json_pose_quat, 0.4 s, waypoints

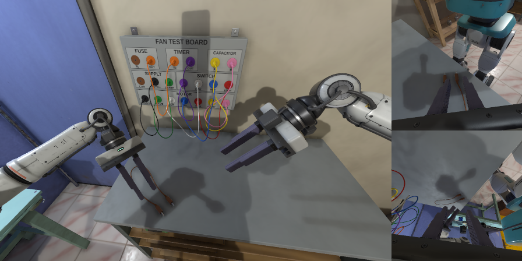R 403 -89 197, -6 70 -71, -100 -8 1, 48. L 378 155 68, -49 -51 -70, -72 70 0, 32. Base. Head 0 40. Camera 155 0 503, 77 0 -64, 0 -100 0
{"right": {"position": [0.403, -0.089, 0.197], "rotation": [0.256, -0.679, 0.627, 0.283], "gripper": 0.048}, "left": {"position": [0.378, 0.155, 0.068], "rotation": [0.354, 0.358, -0.850, 0.152], "gripper": 0.032}, "base": [0.000, 0.000, 0.000], "head": [0.000, 0.698]}

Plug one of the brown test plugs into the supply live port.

{"right": {"position": [0.403, -0.088, 0.197], "rotation": [0.256, -0.680, 0.627, 0.281]}, "left": {"position": [0.351, 0.125, 0.016], "rotation": [0.353, 0.363, -0.849, 0.153]}}
